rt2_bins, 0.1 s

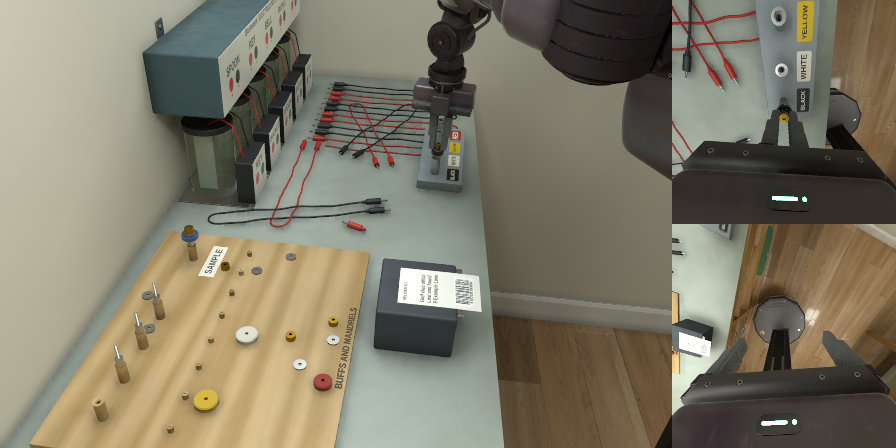R 300 -68 323, 0 0 -100, 0 -100 0, 110. L 563 114 92, 0 -1 -100, -60 -80 0, 12. Base. Camera -377 631 635, 78 -25 -58, -30 -95 1

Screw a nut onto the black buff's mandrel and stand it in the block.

0 128 128 128 128 128 128 0 128 128 129 128 128 132 255 128 128 128
